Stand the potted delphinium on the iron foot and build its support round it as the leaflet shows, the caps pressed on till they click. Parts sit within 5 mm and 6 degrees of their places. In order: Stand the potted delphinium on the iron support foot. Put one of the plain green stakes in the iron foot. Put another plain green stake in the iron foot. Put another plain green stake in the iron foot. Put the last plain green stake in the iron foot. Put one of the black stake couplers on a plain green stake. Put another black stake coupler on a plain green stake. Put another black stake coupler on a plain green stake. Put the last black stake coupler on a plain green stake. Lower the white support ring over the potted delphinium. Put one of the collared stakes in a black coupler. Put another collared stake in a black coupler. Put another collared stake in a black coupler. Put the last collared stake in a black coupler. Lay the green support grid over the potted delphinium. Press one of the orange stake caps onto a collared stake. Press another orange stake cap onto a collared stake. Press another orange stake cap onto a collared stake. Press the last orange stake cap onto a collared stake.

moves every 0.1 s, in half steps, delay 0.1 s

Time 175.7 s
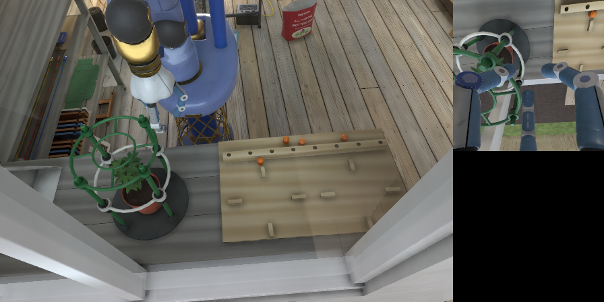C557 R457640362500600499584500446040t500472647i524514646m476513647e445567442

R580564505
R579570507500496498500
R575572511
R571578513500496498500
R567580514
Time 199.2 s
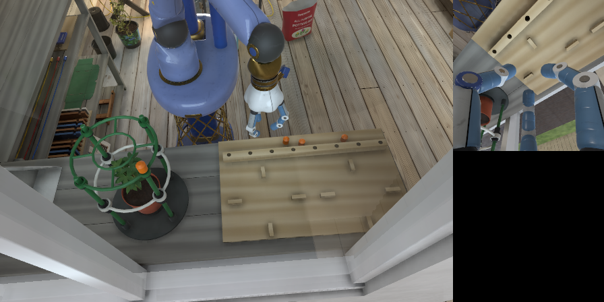C557 R515666374501600496534496406039t500473647i524514646m476514647e463573431

R569570542498524498500
R567570540498520498500
R565572538498514498500
R565576538498512498500
R560578536498514498500
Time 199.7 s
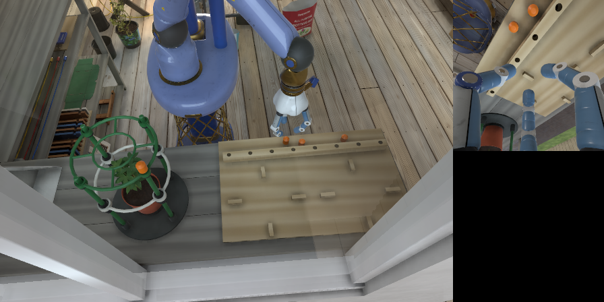C557 R533686385500600494517494402039t500473647i524514646m476514647e477580427

R558580532498514498500e557540482
R552578529498514498500
R535566520498510498500
R519550511500506498500
R506526504
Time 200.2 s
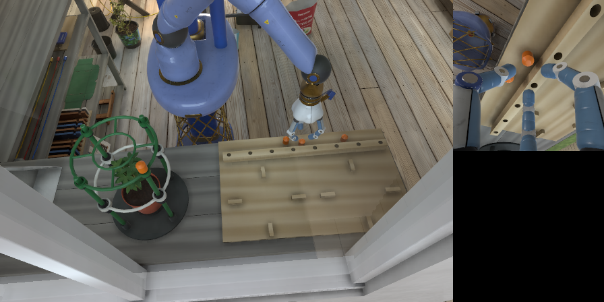C557 R546705393499600493505493400039t500473647i524514646m476514647e491590424

R500508500
hold
hold
R500510498t500502500i498499500m502499500
R498522498t500504499i496498499m505497498
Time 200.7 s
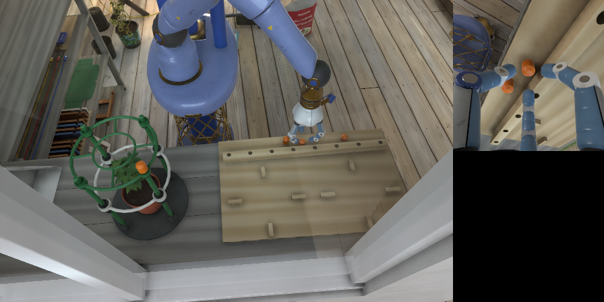C557 R546708393500600493505493400039t500473647i524514646m476514647e492591423

R498524498t500502500i499499500m502499500
R500522500t500503499i496498499m504497499
R500518500t500507498i491495497m509495497
R500516500t500504500i497498500m503498500
R500510500498500498500t500508501i495497501m505497501
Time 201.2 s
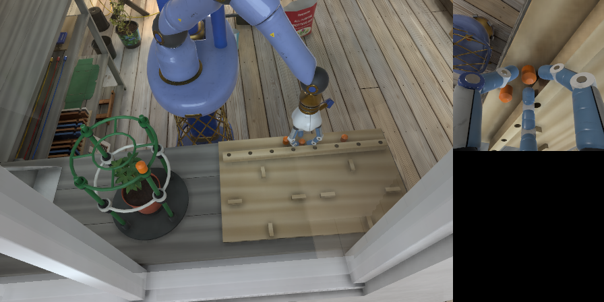C557 R546714392500600493505493400023t500479645i517510645m484509645e494594422

Rt500507501i495497502m501500502
R500502498500500500500t500504500i498500501m503499501
Ri498499499m503499499
Rt500506497i492495495m510495495
Rt500512494i485492491m516491490
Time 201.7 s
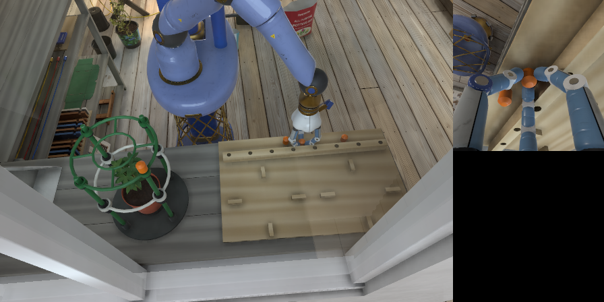C557 R546715392500600493505493400018t500484647i515508647m485508647e494594422

R500500498t500514493i483491490m518491489
Rm517491490
R498496498i484492491m516492491
R496476498
R490452497500498500500
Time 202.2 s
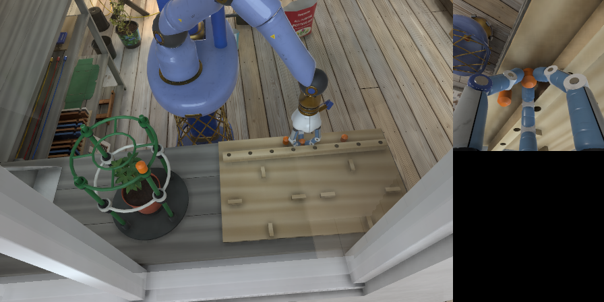C557 R546714392500600493505493400015t500485646i514507646m486507646e493593422

R474428496500496500500
R461410490500494500500
R447402487500494500500
R439406486502494502500
R431412484502492502500
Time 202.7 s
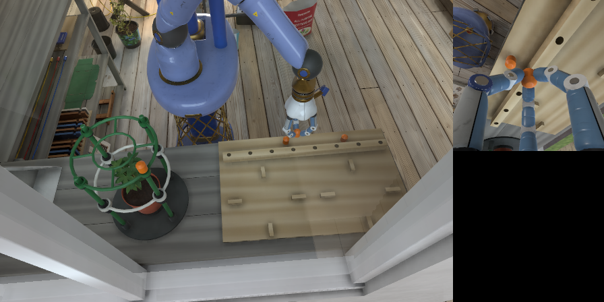C557 R537692390502600492509492401015t500485646i514508646m487508646e477579428

R425420481500492502500
R416426479500492502500
R413430480502492502500
R413434480502492502500
R413434480500492502500
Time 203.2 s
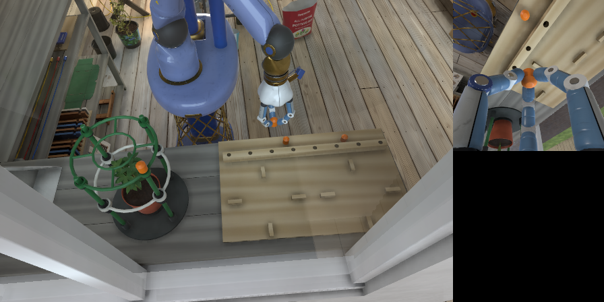C557 R515672385502600493516492402015t500485646i514508646m487508646e460569439

R410434478500492502500
R411436480502494504500
R410434478502494502500
R410434478500494502500
R411434480500492502500
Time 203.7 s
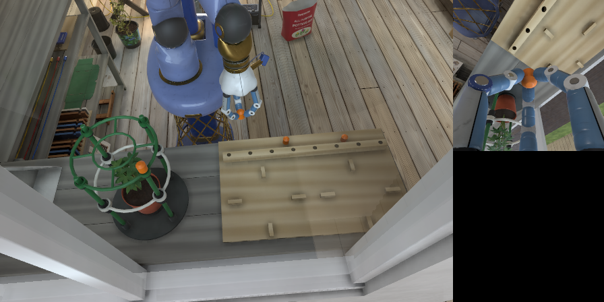C557 R492654379503600493523492403015t500485646i514508646m487508646e449566451

R410434478502492502500
R412436478502494502500
R412436478500494502500
R410434478500492502500
R408434478500492502500
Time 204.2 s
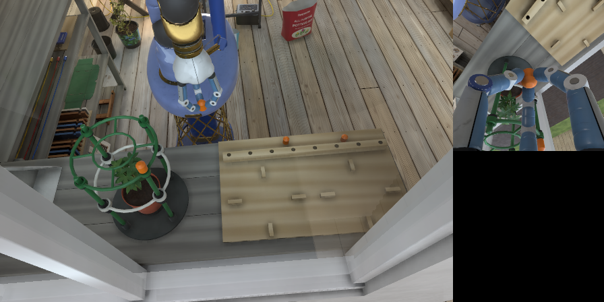C557 R468637373503600493529492405015t500485646i514508646m487508646e445565456

R410434478500494502500
R410438478500494502500
R408462478502492502500
R408490476502492502500
R435520482500494502500
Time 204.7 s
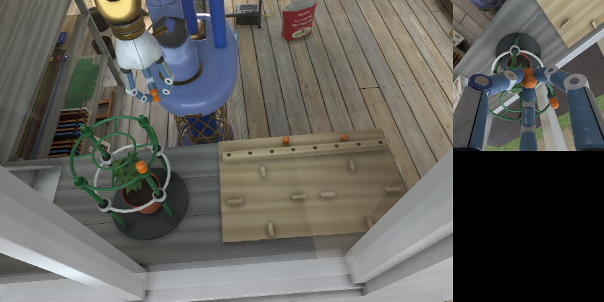C557 R444623367503600493536493407015t500485646i514508646m487508646e443565452

R465538490
R488530497500498502500
hold
R500500500
hold
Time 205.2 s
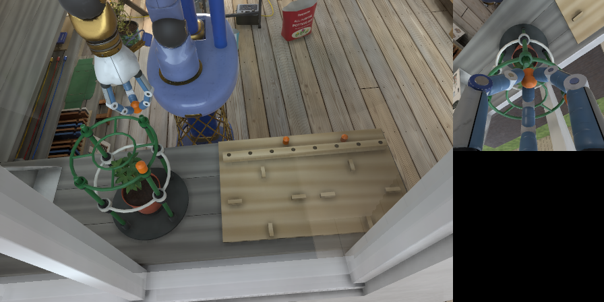C557 R437628365503600494539493408015t500485646i514508646m487508646e443565450

R500502500t500515492i480489488m519490489
R500514500502500500500t500523486i472484479m528484480
R500526502506500500500t500524485i471484477m529484478
R498526502
R498520502502500500500i471484477
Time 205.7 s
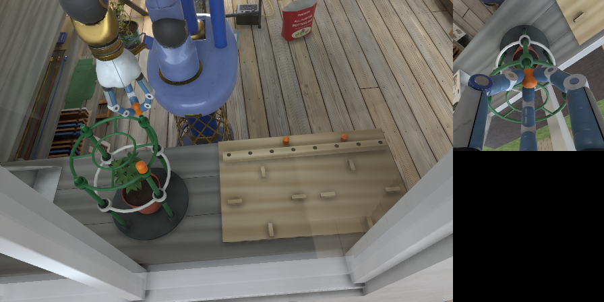C557 R437632365503600496539495408014t500486645i514508645m487508645e443566449

R500518502
R500518500
R500518498
R500520500
R500518500
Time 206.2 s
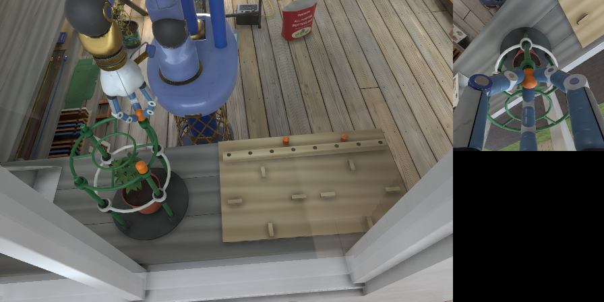C557 R436637365503600497539496408014t500486645i514508645m487508645e443566448

R500514500
R500518500
R500520500
R500518500
Ri472484479m529483478
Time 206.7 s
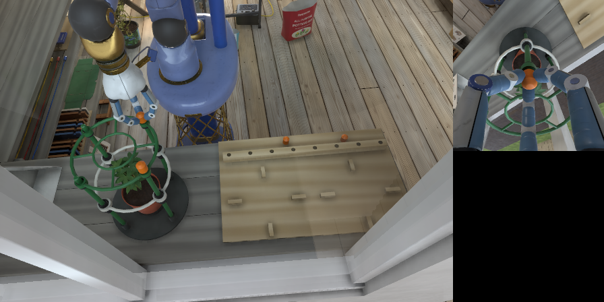C557 R436639366503600496539495408014t500486645i514508644m487508645e443566449

R500508498
R500500498
R500494500
R500488500
R500488500
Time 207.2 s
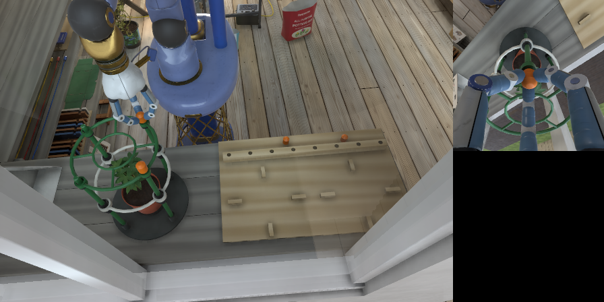C557 R436638366503600496539496408014t500486645i514508645m487508645e443566449

hold
hold
hold
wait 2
R500506500
R500512500t500517490i477487485m523487484
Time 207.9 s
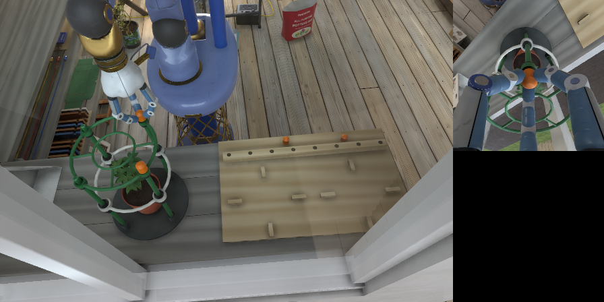C557 R436637366503600497539496408014t500486645i514508645m487508645e443566449

Rt500506497i492495496m508495496
R500502500t500499500i501500500m499500500
Rt500499500i501501500m499501500
Rt500499500i501501500m499501500
Rt500498500i501501500m499501500
Rt500494500i505503500m495503500
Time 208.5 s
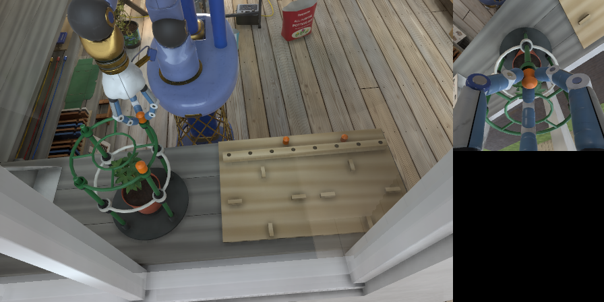C557 R436639366503600497539496408019t500483646i516509645m485509646e443566448

Rt500492500i507504500m493504500
Rt500494501i505503501m495503501
Rt500496501
R500496500t500496501i502501501m497502501
R502478500
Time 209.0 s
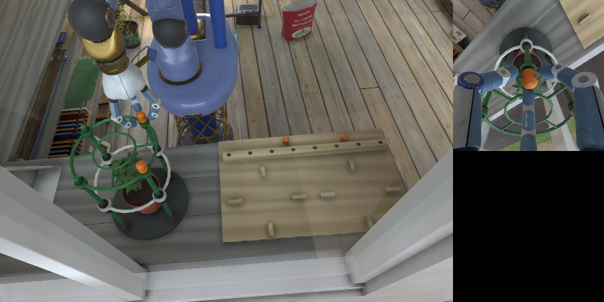C557 R436639366503600497539496408034t500475646i522513646m478513646e443566448

R508458503i501501500m498501500
R537454512500502500500
R569462520
R594476526500504502500
R604490529500504502500
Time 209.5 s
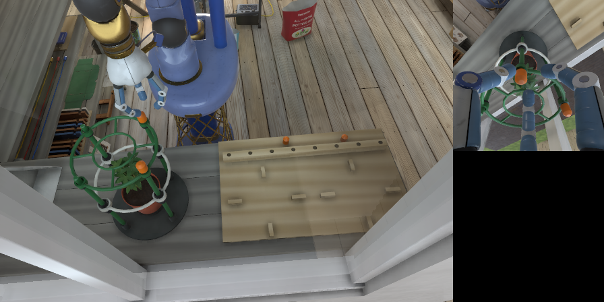C557 R447629368503600496537496407039t500472647i523514646m476514647e444565453

R604508531500504502500
R600526530500504500500
R596544528500504500500
R590556526500506500500
R584566523498506500500
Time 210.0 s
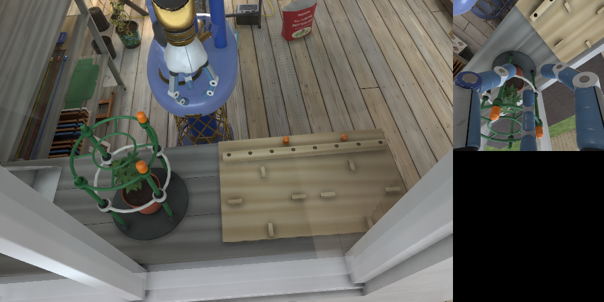C557 R474636377500600496533496406039t500472647i523514646m476514647e447565455

R578574523
R576576523500502500500
R576576521500504500500
R576578521498504498500
R576578523498504498500
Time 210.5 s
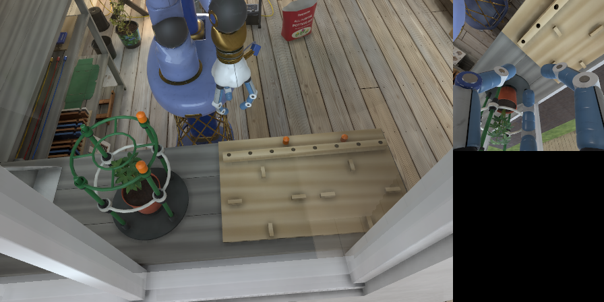C557 R496656383498600496530496405039t500472647i523514646m476514647e452566447

R576578523498504500500
R574580521498506500500
R574584521
R569586520500504498500
R567586520
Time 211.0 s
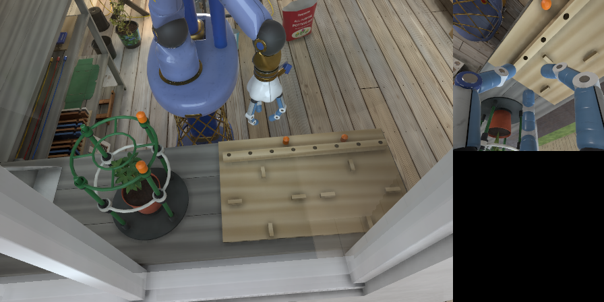C557 R516678390497600495525496403039t500472647i523514646m476514647e465572434

R563588518498502500500
R561590518498504500500
R555588516
R539576512498502498500
R520558505
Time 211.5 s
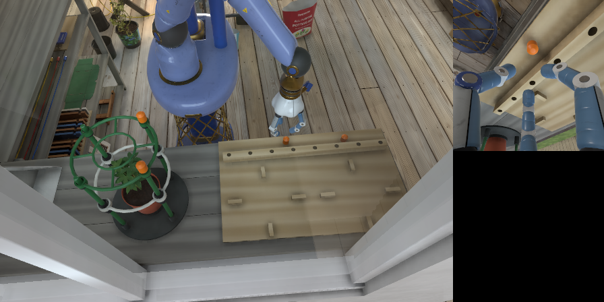C557 R532701395495600495523496403039t500472647i523514646m476514647e482584425

R508532501
hold
R498502500
hold
R498502498t500503500i498499500m502499500
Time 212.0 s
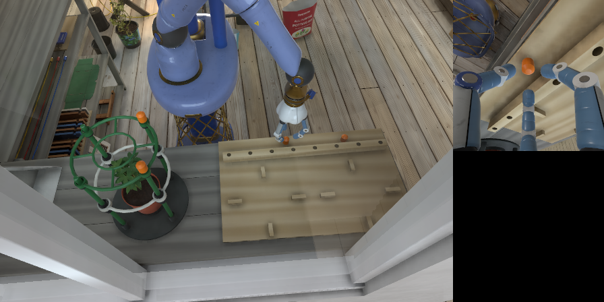C557 R533707395496600494522495403039t500472647i523514646m476514647e485586424

R498516498t500503499i498499499m503498499
R498532500502500500500t500507498i493496497m508495497
R500536500t500504500i497498500m503498500
R500530500t500508501i494496501m506496501
R500516500t500509501i493496502m507496502
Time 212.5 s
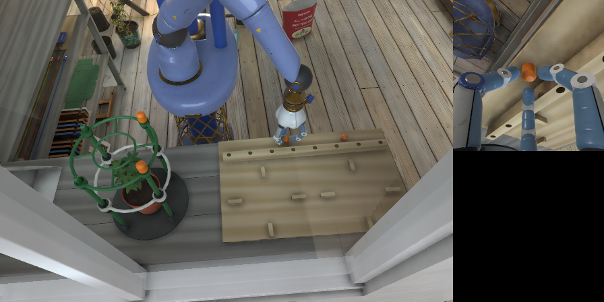C557 R533714395496600495522496403027t500479646i519511645m482510645e488589422

Rt500504500i492496501m505497501
Rt500505500i496498500m505497500
R500500500t500505498i495497497m506497497
Rt500510495i489494493m512493493
Rt500515492i483490489m518490488
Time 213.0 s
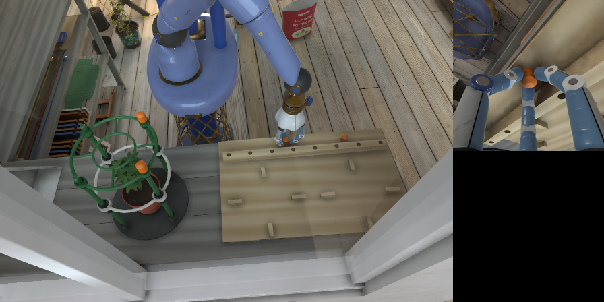C557 R533715395496600494522495403017t500484647i515509647m486508647e488590421

hold
R500500500
Rt500513493i483490490
hold
R500500500
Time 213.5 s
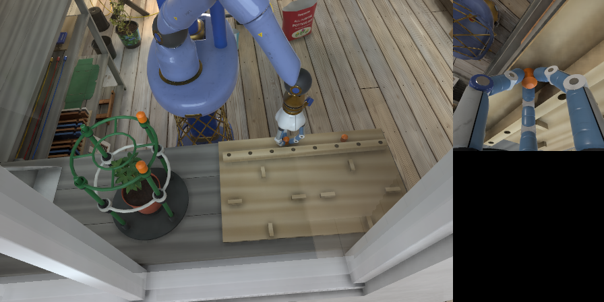C557 R533715395496600494522495403015t500486646i514508646m487508646e488590421

hold
R498488498
R496466496
R483444489500498500500
R462430476500496500500
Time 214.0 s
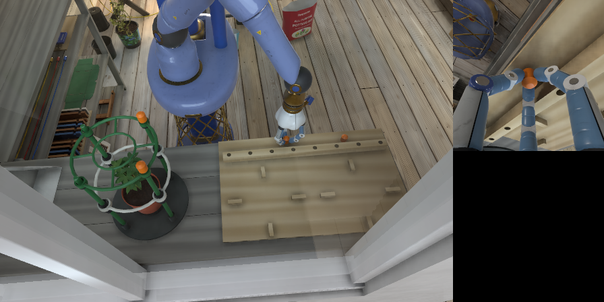C557 R533710395496600494523495403015t500486646i514508646m487508646e484586423

R442426464500494500500
R431430458500494502500
R427434455500494502500
R425436455500494502500
R425436457
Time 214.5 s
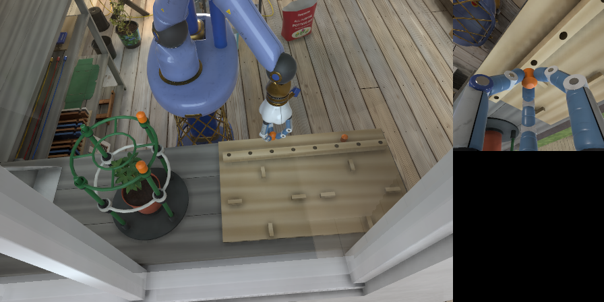C557 R516691384497600494528495404015t500486646i514508646m487508646e467575427

R427436457500496502500
R425436455502494502500
R425436455502494502500
R425436457500494500500
R427436457500494500500
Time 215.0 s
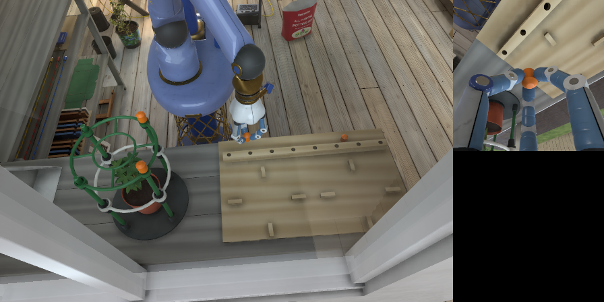C557 R496674372497600494533495406015t500486646i514508646m487508646e455570434

R427436457500494502500
R425436455
R425436457500496502500
R427436457500494502500
R425436457500494502500
